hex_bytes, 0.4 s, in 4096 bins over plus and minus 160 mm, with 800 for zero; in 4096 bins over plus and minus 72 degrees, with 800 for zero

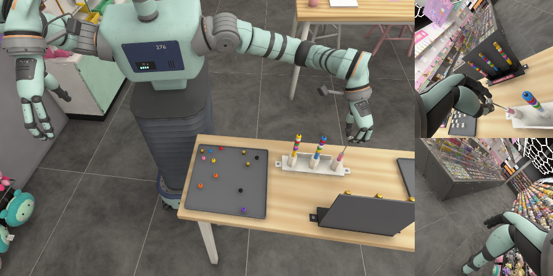R -323 341 348, 0 100 0, -3 0 -100, 81, tips 13 -10 103, 18 89 104, 3 90 105. L 357 612 460, 0 100 0, -35 0 94, 9, tips 12 -27 105, 21 -49 106, 5 -49 105. Base. Camera 1592, -7 78 62, 100 9 0

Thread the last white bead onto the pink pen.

8008008008008008000008008008008008008008008008008028039D5800800800FFF800800800800800800800800800800800800
